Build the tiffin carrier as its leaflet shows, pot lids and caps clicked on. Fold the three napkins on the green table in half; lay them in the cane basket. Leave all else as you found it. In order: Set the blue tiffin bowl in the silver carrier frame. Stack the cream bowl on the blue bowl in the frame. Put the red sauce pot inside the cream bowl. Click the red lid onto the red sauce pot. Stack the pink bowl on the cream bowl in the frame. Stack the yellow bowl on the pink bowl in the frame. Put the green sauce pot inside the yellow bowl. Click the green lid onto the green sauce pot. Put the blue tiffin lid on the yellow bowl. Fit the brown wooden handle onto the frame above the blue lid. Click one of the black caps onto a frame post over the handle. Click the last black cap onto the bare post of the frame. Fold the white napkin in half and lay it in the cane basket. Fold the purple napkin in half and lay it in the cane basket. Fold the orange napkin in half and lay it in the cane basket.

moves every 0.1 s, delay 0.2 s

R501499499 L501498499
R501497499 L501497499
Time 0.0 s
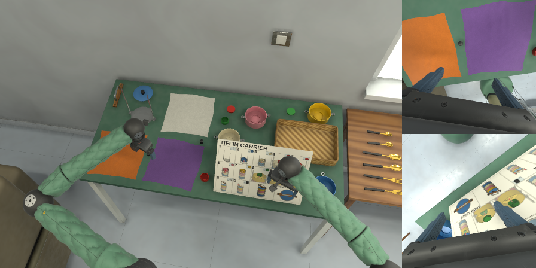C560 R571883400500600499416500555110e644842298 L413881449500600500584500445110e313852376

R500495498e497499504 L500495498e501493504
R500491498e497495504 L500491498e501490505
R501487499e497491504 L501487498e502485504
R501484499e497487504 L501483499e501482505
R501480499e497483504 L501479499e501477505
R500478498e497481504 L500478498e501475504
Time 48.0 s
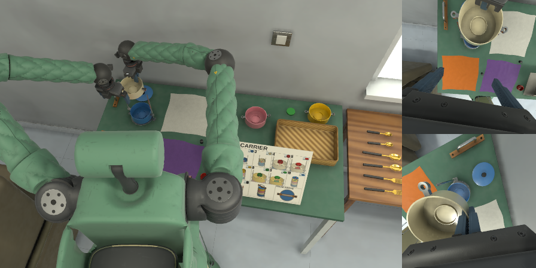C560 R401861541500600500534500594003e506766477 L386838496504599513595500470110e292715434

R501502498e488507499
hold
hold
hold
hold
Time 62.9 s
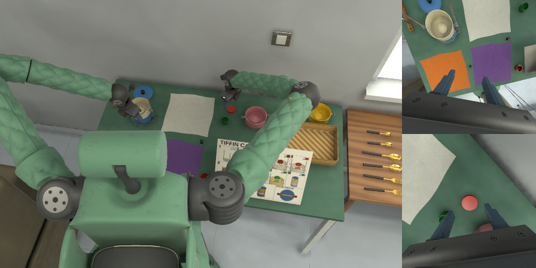C560 R521908534500600500572500569068e584781449 L407849478513598512581496442062e301720445

L485498502502495495500e486504489
L485497502502495495500e485503488
L484498501502495494500e485504487
L485498500502495494500e485504487
L484497500502494494500e485504486
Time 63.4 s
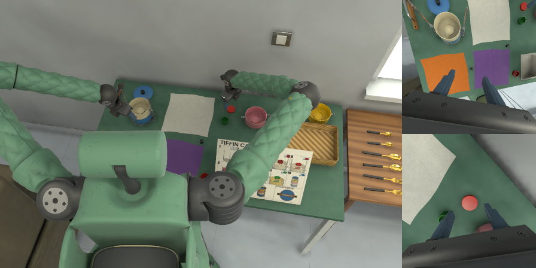C560 R521908534500600500572500569068e584781449 L399848480521596516585490449062e292720437

L484497500503494494500e485505485
L484497499503494493500e484506483
L484497498502495492500e485506483
L484497497502495492500e485506483
L485497497503494492500e486507483
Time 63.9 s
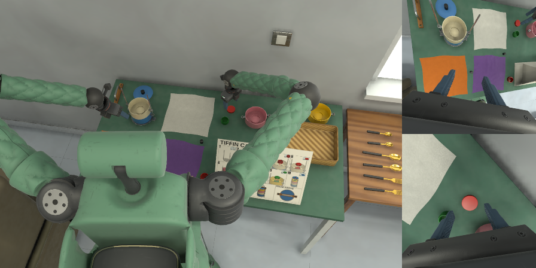C560 R521908534500600500572500569068e584781449 L390847480531592523589481458062e280723425

L485498496502494492500e485508482
L486497495502494491500e486509481
L487496494503494490500e486508480
L488496492503494490500e487509480
L489495492502494490500e486509479
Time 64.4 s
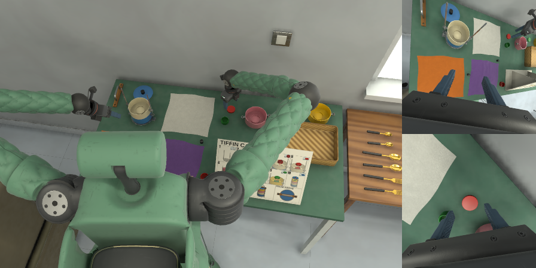C560 R521908534500600500572500569068e584781449 L382846479542585530589468466062e269727411

L490496491502495489500e488511480
L491496490503495489500e488512479
L492495489503495488500e489514478
L494495488502495488500e489514478
L495495488502495487500e490514479
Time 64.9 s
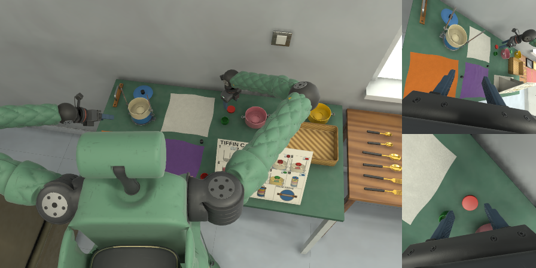C560 R521908534500600500572500569068e584781449 L376845475555574539583452473062e258735394

L496494487502495487500e491516478
L497493486503495487500e492519477
L498493484503496486500e492521475
L499491483503496486500e493520475
L498490482502496485500e494520473
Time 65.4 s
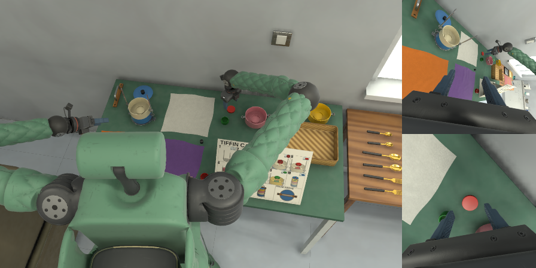C560 R521908534500600500572500569068e584782449 L373843469567557547572434478062e251747376

L500491481502497485500e496521474
L501492483502498487500e498514482
L503502481501495488500e498544468
L503503483500494491500e499545469
L499500487500496495500e501525481
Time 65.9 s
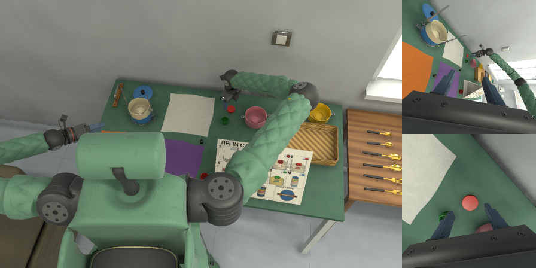C560 R521908534500600500572500569068e584782449 L374840461577537553554418479062e247760359

L497489497501498499500e500503495
L499493501501498500500e500504501
L500499500499498501500
L501503498498499502500
L503503497498499502500
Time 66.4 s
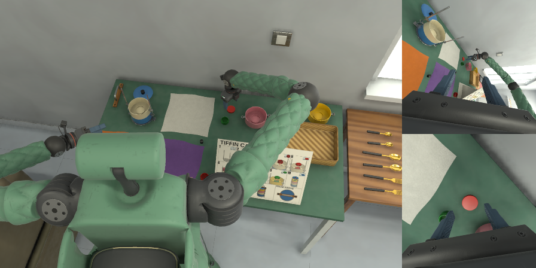C560 R521908534500600500572500569068e584782449 L375840459575532558549415483062e247776347

L504503497498499502500
L506504497498500503500e501511508
L508503498498500503500e502512511
L510503499498500502500
L512503499498500502500
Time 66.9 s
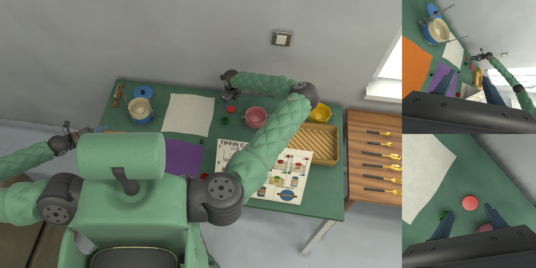C560 R521908534500600500572500569068e584782449 L377843460573537558553416487062e248784346

L513503499498501502500
L514502498498502502500
L515502498498502502500e505519514
L517502498498503502500e506520516
L518501498498503502500e507521517
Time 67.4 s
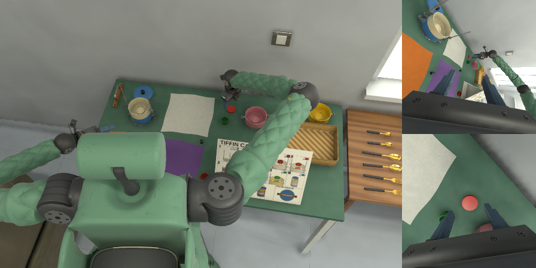C560 R521908534500600500572500569068e584782449 L383846461572542555556418489062e250794349

L519501498498503503500e507523517
L520501497498504503500e507522518
L520500496499505503500e508520519
L521499496499505503500e508519521
L521499496498505503500e508518522
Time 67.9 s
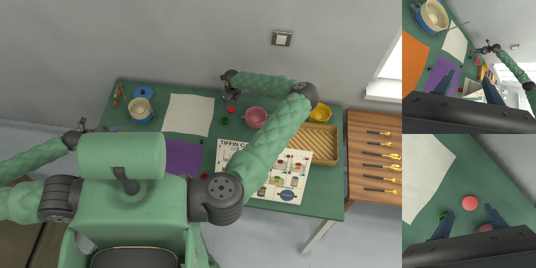C560 R521908534500600500572500569068e584782449 L393847460574547549559420488062e253803356

L521499496498506503500e509517524
L522499495499506503500e510516524
L522499495499506503500e510515525
L522497494499507504500e510514527
L522497494499507504500e510512528
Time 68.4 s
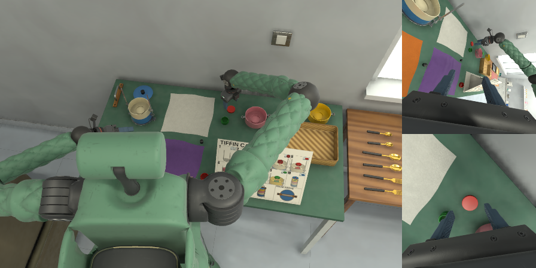C560 R521908534500600500572500569068e584782449 L404847458575552540562423484062e257810366

L521497493500507504500e511510528
L521497492500508504500e511509528
L520497492500508505500e511508529
L520497492499508505500e511506530
L518497492500508505500e511503530
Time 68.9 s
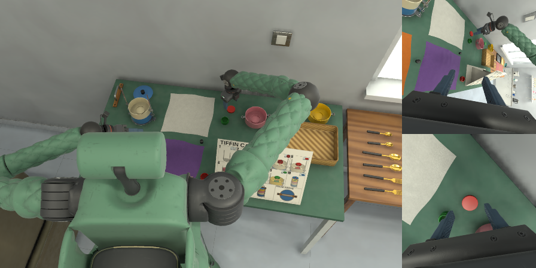C560 R521908534500600500572500569068e584782449 L415847455576558529564428476062e261814378

L517497491500508505500e512501530
L517497490500509506500e512502530
L516497490501509506500e512500530
L514497491501508506500e512497530
L513497491500508506500e511495529
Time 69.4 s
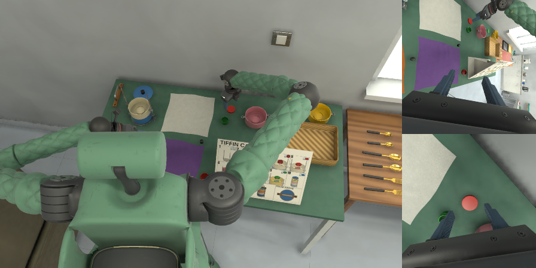C560 R521908534500600500572500569068e584781449 L424846451574565518567434465062e266815392

L512497490500509506500e512495529
L510498490501508507500e512494528
L510498490501508507500e512492529
L508497491501508507500e512490527
L506498491501508507500e511490525
